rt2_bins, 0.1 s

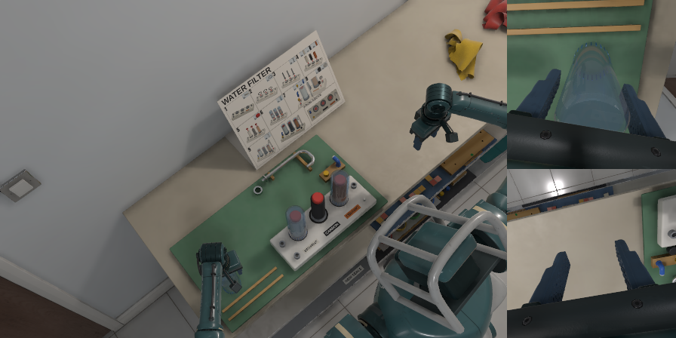R 361 -360 1062, 0 0 -100, 0 100 0, 54. L 464 329 930, 1 0 -100, 26 97 0, 70. Base. Camera -39 374 2393, 44 -20 -88, -62 -78 -13

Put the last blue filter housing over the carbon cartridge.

0 128 128 128 128 128 128 129 128 128 128 127 129 128 186 128 128 128
